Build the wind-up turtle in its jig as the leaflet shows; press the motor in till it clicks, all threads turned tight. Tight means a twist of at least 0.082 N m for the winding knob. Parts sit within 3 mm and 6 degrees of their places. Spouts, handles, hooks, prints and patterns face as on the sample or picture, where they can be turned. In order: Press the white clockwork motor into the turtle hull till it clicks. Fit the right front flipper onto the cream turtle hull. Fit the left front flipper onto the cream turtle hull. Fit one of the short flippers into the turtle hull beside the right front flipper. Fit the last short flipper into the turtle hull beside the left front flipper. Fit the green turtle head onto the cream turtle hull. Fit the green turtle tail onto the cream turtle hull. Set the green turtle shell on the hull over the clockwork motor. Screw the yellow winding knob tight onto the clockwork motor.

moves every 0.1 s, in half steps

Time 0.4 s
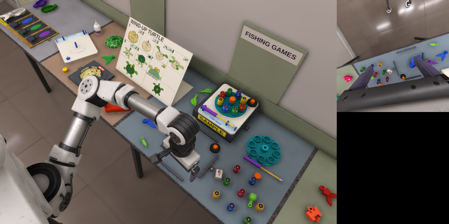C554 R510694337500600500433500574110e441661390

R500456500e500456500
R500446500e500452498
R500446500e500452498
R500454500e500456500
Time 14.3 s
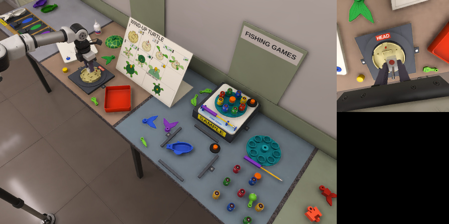C554 R398741498500600500574499432025e339662433

R479530523
R497520508
hold
hold
hold
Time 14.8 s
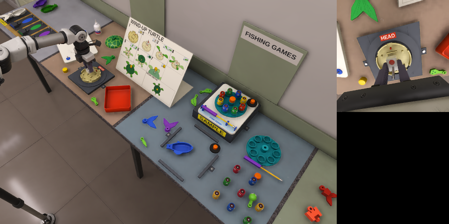C554 R397744500500600500573500432025e339665433

R502512500
R504524500
R504528498
R502520500
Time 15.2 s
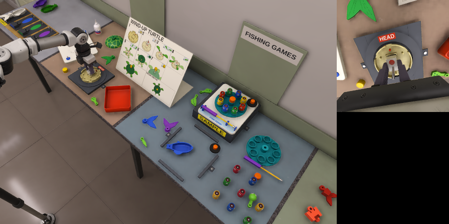C554 R398748500500600500573500432025e340668433

R500516500
R500514500
hold
hold
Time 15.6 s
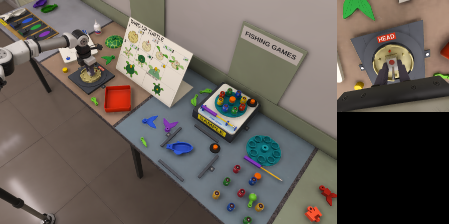C554 R398750500500600500574500432025e340669433

hold
R500508500
R500514500
R500518500
R500522500
R500526498
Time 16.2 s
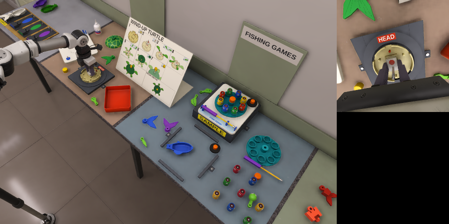C554 R398751500501600501574499432025e340669433

R500528498
hold
R500530498
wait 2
R500520498
R500512498
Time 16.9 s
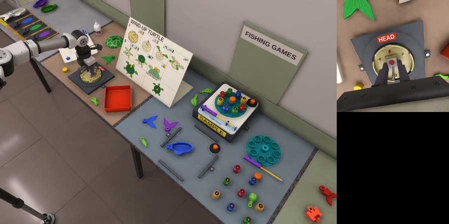C554 R398751500501600501574500432025e340670433

R500504498
R500496498
hold
R500496500
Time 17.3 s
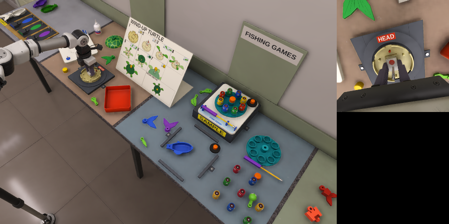C554 R398750500500600500574500432025e340669433

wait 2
R500498500
hold
R500500500
R500504500
hold
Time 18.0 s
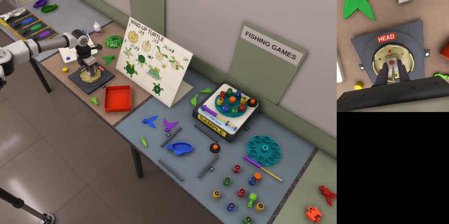C554 R398750500500600500574500432025e340669433

hold
hold
R500500500500500500510
R500500500500500500509
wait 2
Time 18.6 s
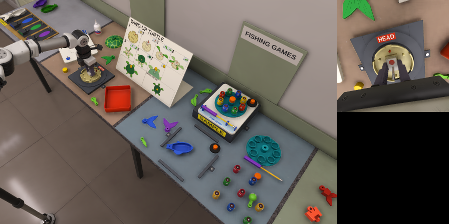C554 R398751500500600500574500432033e340669433

hold
hold
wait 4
R500482500
R496464496500496500503
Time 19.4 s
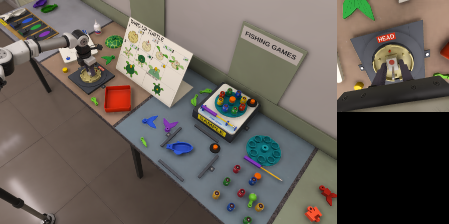C554 R398751500500600500574500432034e340668433

R487442485500482500500
R474432472500466500510
R459426452500446500500
R444426437500430500500
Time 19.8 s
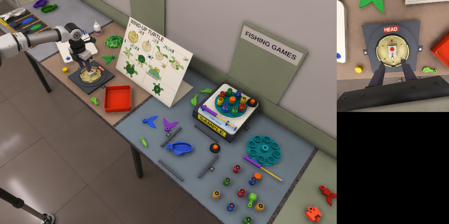C554 R393737494500600501587500450044e331658431

R438430430498420500500
R438434430498420500500
R446446435498430500500e433442454
R457456447500442500500e440470462
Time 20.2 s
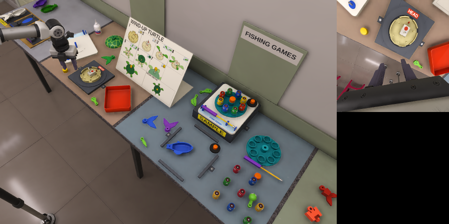C554 R380723480500600500600500502044e315643422

R470470462500458500500e454490473
R481482477498472500500e469502484
R491492489498486500500e486504493
hold
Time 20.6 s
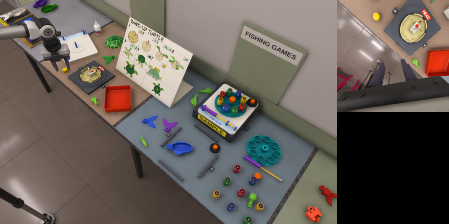C554 R376719475500600500597500524044e307642418

hold
R500500500
hold
B501498500
B504495500
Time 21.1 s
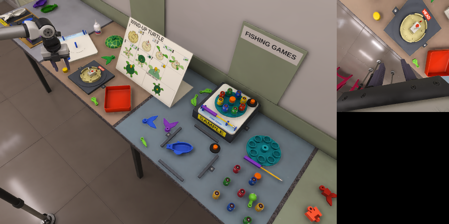C554 R376719474500600500597500524044e308642417

B507491500
R502500500 B509487500
B511484500
B514480500
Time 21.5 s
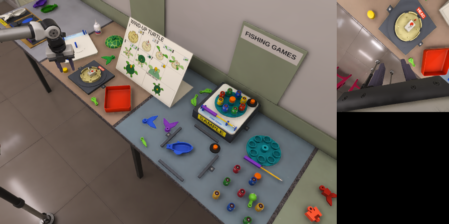C554 R381719473500600500597500524044e313642416

B517477500
B519473500
B521471500
B523468500
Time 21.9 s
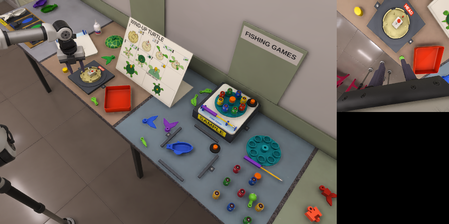C554 R396718470500600500597500524044e326642414

B525465500
B527462501
B528460501
B530459500
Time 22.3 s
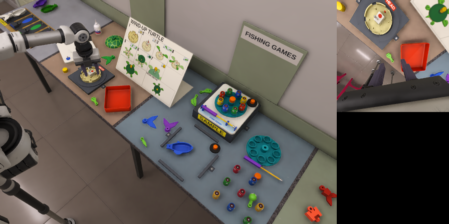C554 R415719466500600500597500524044e344642410

B531457500
B532455500
B533454500
B533454500
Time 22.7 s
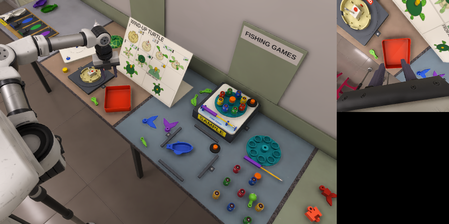C554 R434719462500600500597500524044e366642405

B534453500
B534453500
B534452500
B533453501
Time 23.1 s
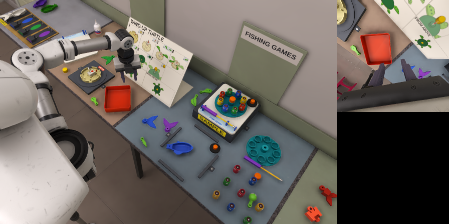C554 R461719457500600500597500524044e390642400

B533454501
B533455500
B532456500
B530457500
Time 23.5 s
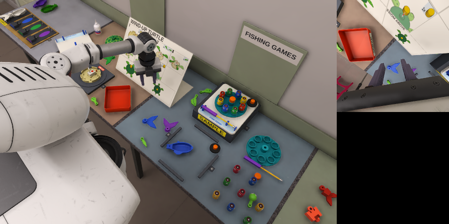C554 R483719452500600500597500525044e412642396

B529459500
B528461500
B526464500
B524467500
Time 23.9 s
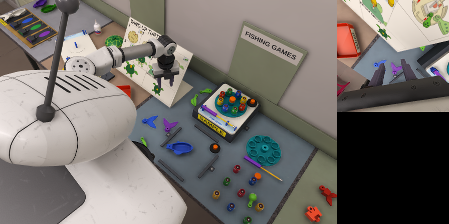C554 R500719449500600500597500525044e432642391

B522469500
B520472500
B518475500
B515479500
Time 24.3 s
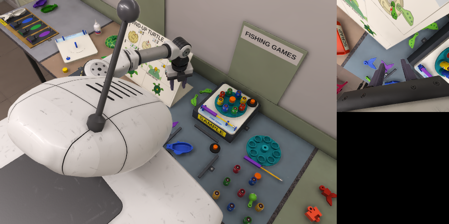C554 R515719445500600500597500525044e446642388

B513482501
B510486500
B508489500
B505493500
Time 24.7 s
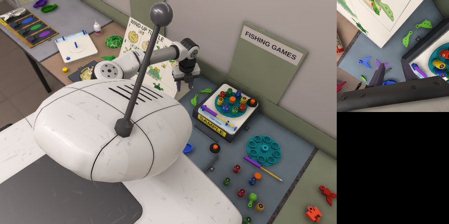C554 R522719444500600500597500525044e453642387

hold
hold
hold
hold
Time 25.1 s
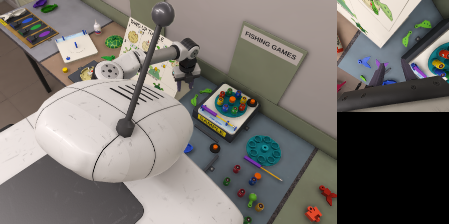C554 R522719444500600500597500525044e454642387

hold
R517498509500490500500
R535494518500478500500
R562490532500462500500
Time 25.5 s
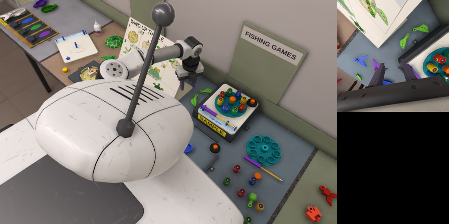C554 R527718446500600500594500534044e457642388

R579490543500452500500
R590494557500446500500
R590500567502446500500
R583508575502452502500
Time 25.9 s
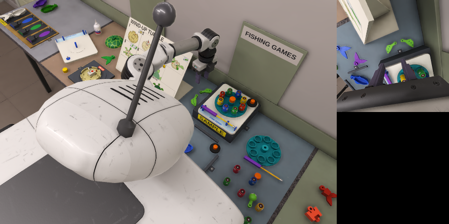C554 R545717458500600500575500566044e476645397

R573518582502456500500
R561540578502456500500
R548562567502454500500
R529582542502454500500
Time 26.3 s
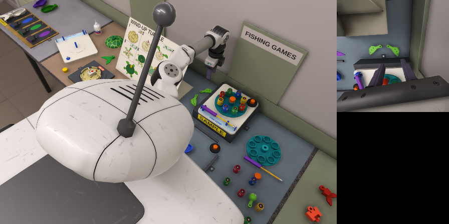C554 R556724472500600499554501584044e499656402

R511592521502456500500
R499590510502456500500
R496584504502456500500
R496566502502464500500
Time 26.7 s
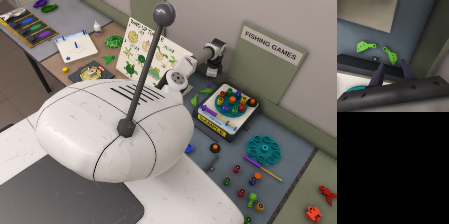C554 R557744475500600500521500598044e505666403

R498546500500474500500
R500520500500486500500
R500508498
hold
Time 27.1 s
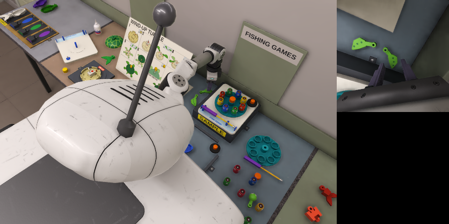C554 R557748474500600500512500599044e506670403

hold
R500512500500500500497
R498524500
R498536500500502500500
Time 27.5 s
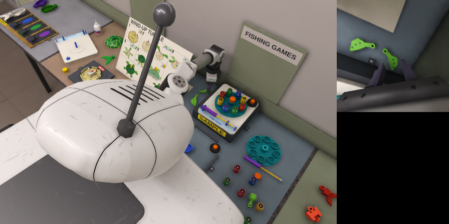C554 R557751475500600500512500599041e506671403

R498538502
R500534500500502500497
R500522500
R500512500
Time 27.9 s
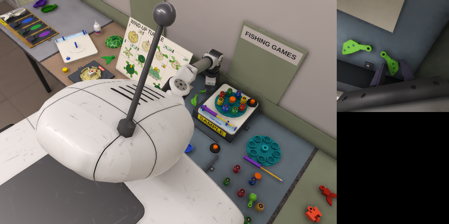C554 R557757475500600500513500599038e507675402

hold
hold
hold
R500498500502500500491
hold
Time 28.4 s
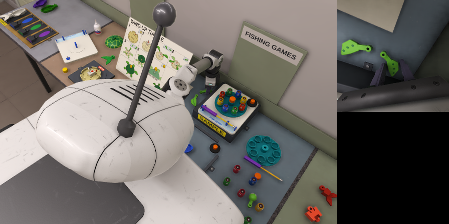C554 R557757475500600500513500599038e507675402

hold
hold
R500502500498500500491
hold
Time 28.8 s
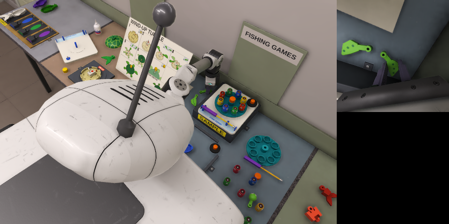C554 R557757475500600500513500599029e507675403

R500502500500500500491
hold
hold
hold
R500482500
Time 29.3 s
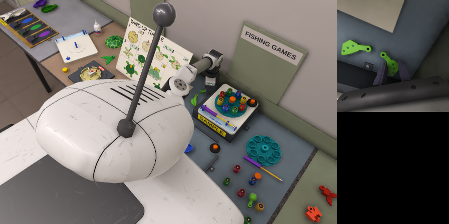C554 R557757475500600500513500599028e507675403

R500458500500504500500
R500426502500514500500
R502404500500528500500
R504390498498542500500
